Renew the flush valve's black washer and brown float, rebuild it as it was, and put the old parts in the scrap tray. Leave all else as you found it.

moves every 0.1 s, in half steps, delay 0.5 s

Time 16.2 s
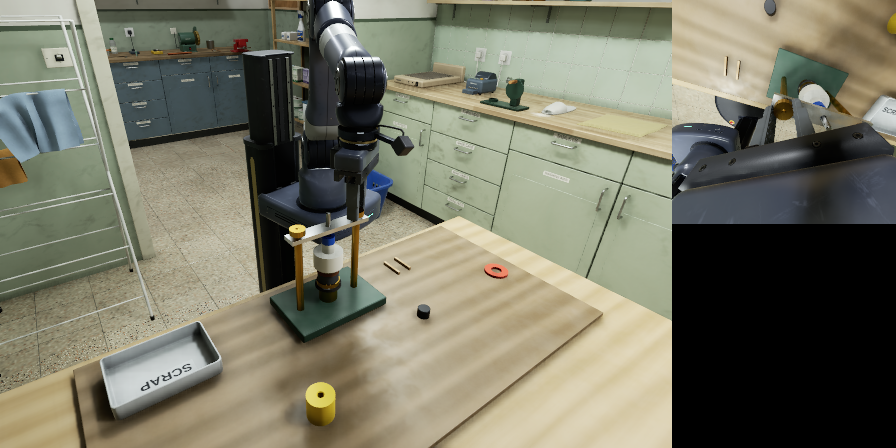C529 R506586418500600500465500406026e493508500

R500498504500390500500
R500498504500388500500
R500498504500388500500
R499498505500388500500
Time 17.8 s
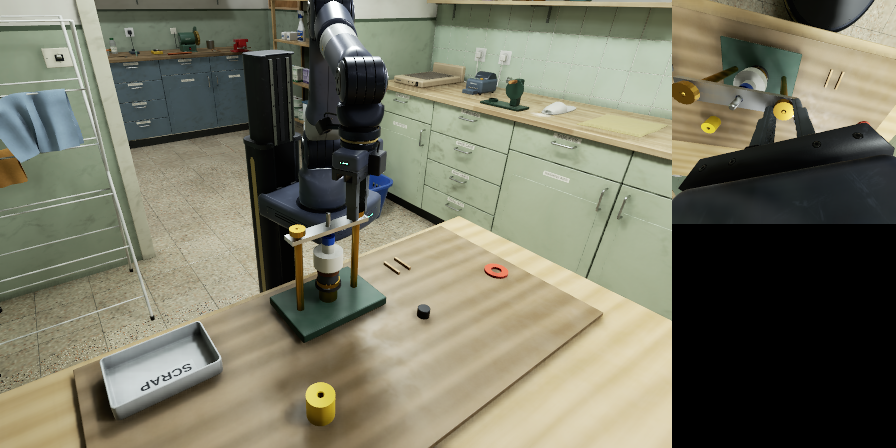C529 R506586418501600500527500596026e493508500

R497498502500388500500
R497498502500390500500
R497498502500396500500
R497498502500432500500
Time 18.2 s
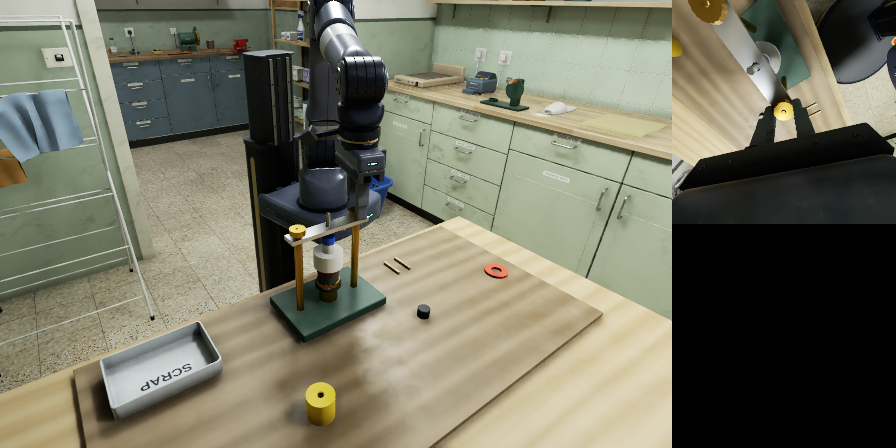C529 R506586418501600500447500585026e493508500

R497498502500476500512
R497498502500536500500
R498498501498586501500
R500500500498606501500
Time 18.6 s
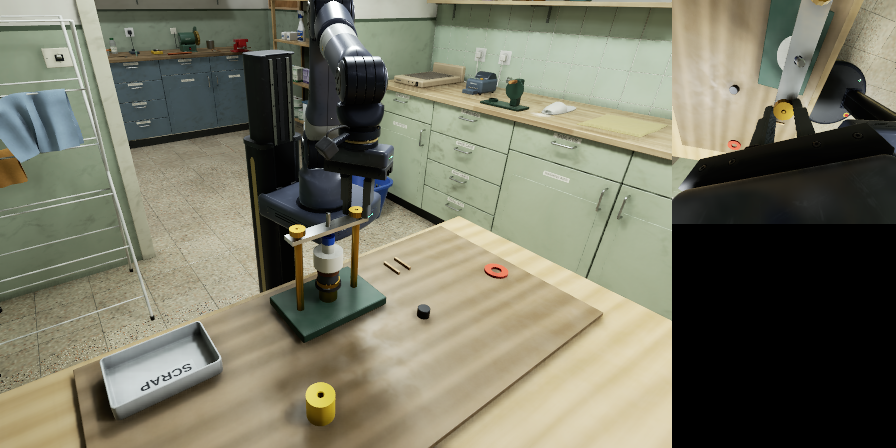C529 R506586418500600500402500521026e493508500

R501500502500610500500
R501500502500610500500
R500498500500612500500
R498498501500610500500
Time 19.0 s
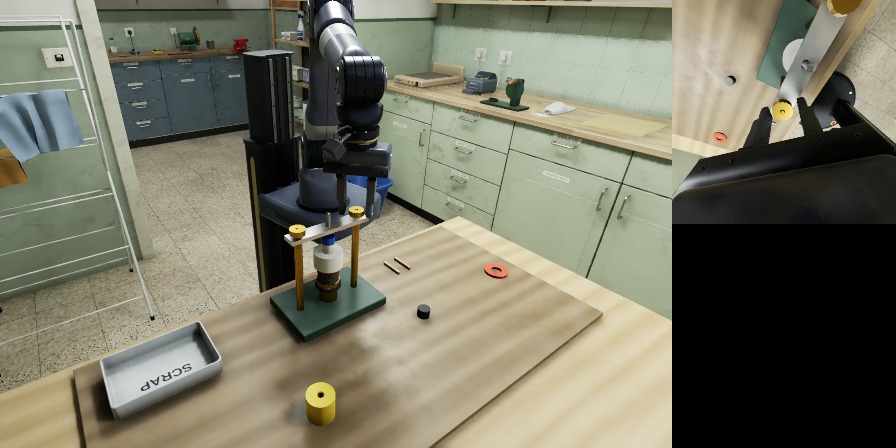C529 R506586419500600500408500540038e493507500

R498500501500610500500
R500500500500612500500
R500500500500610500500
R500498500500612500500
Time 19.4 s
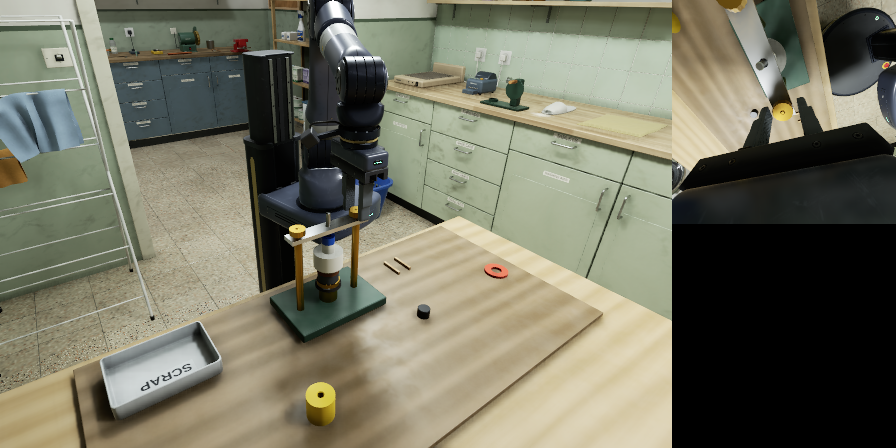C529 R506586419500600500467500595038e493508500

R499498503500610500500
R499500503500612500500
R498500501498610501500
R500500500498610501500
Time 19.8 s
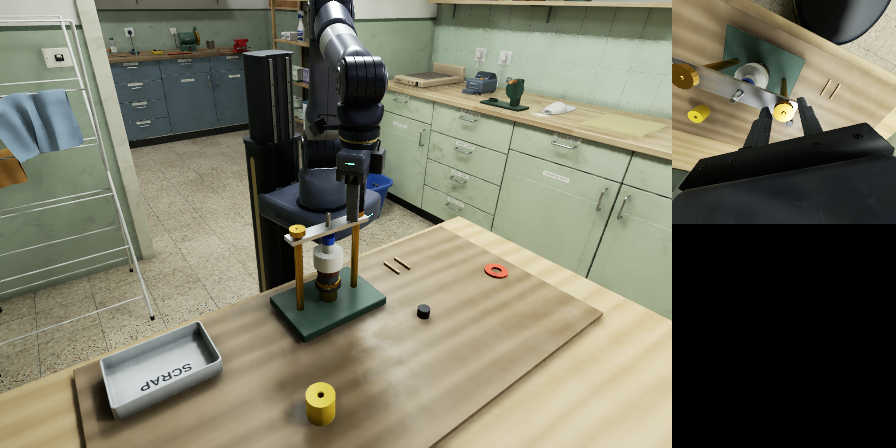C529 R506586418500600500548500588038e493508500

R500498500499612498500
R500498500499612498500
R498498501500610500500
R501500502500612500500
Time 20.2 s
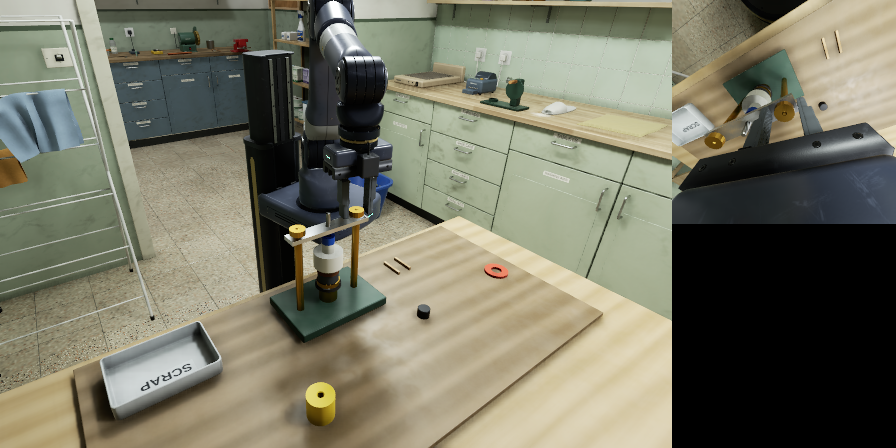C529 R506586419500600500597500524038e493508500

R501500502500610500500
R498500501500610500500
R498500501500610500500
R500498500500610500500
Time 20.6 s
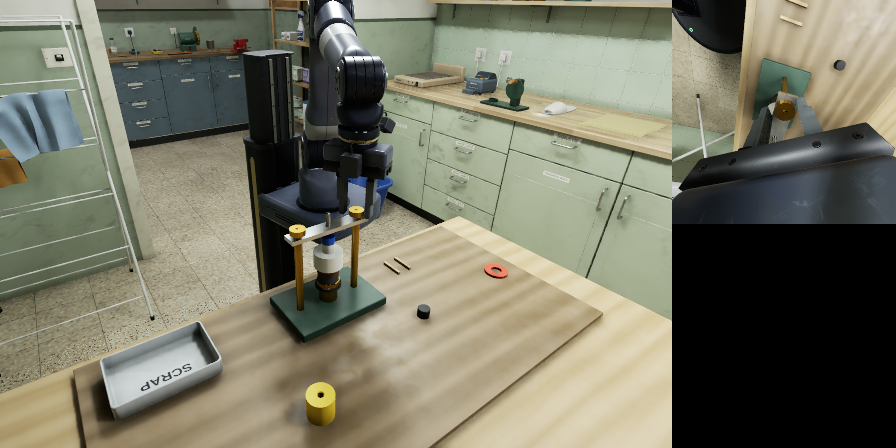C529 R506586418500600500583500444038e493508500

R501498502500610500500
R500500500498610501500
R498500501498610501500
R498498501500608500500
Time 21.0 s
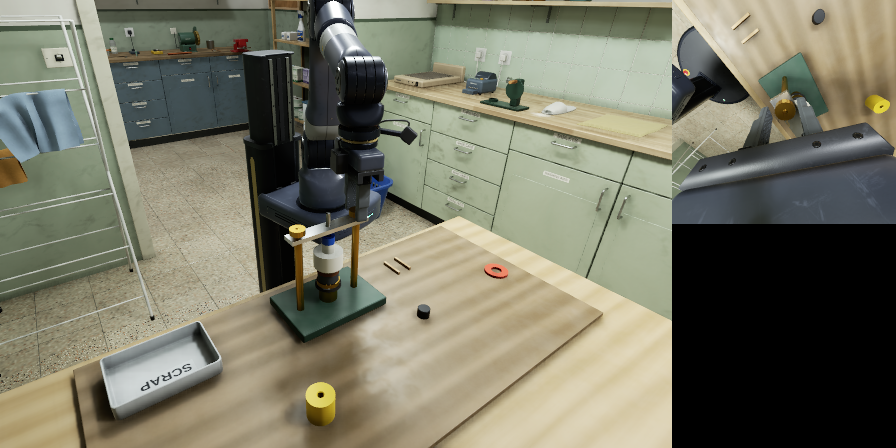C529 R506586419500600500514500401038e493508500

R498498501500602500500
R500500500500564500500
R501500502500524500500
hold
